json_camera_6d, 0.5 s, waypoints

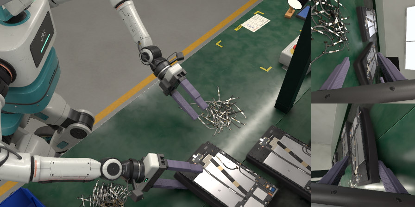R 106 222 1098, 90 17 41, -41 66 63, 80. L 146 26 1233, 63 75 -18, 25 -42 -87, 76. Camera 1783, -1 -66 -75
{"right": {"position": [0.106, 0.222, 1.098], "rotation": [0.162, 0.735, -0.658, -0.414, 0.656, 0.631], "gripper": 0.080}, "left": {"position": [0.146, 0.026, 1.233], "rotation": [0.732, -0.509, 0.453, 0.251, -0.416, -0.874], "gripper": 0.076}}

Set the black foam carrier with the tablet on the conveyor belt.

{"right": {"position": [0.064, 0.205, 1.097], "rotation": [-0.137, 0.752, -0.645, -0.468, 0.525, 0.711], "gripper": 0.064}, "left": {"position": [0.159, -0.063, 1.271], "rotation": [0.616, -0.588, 0.525, 0.269, -0.469, -0.841], "gripper": 0.076}}
